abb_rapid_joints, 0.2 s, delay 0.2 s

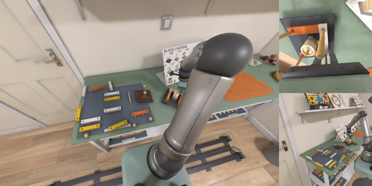R joints 38 19 6 111 -15 53 -72, 398 -282 60, -12 -14 -98, 76 -66 0, 24. Torso joints 380. Base. Camera 9 133 588, 64 -15 -75, -22 -98 0
MoveAbsJ [38.3,18.7,6.1,110.7,-15.3,53.2,-72.1], vmax, fine, tool0;
g_MoveTo 23.9;
Set_torso [380.0];
Set_base [0.0,0.0,0.0];

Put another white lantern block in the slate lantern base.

MoveAbsJ [38.8,13.2,6.5,104.5,-13.0,64.6,-75.7], vmax, fine, tool0;
